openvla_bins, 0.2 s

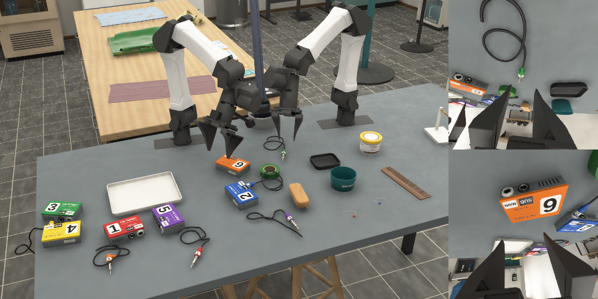R -15 5 1474, -34 94 5, 77 31 -55, 75. L 204 -40 1560, -7 100 -1, 98 7 -19, 45. Camera 831, -4 -86 -51

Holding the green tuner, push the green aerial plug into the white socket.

93 137 115 128 147 139 254 121 131 131 128 128 128 150
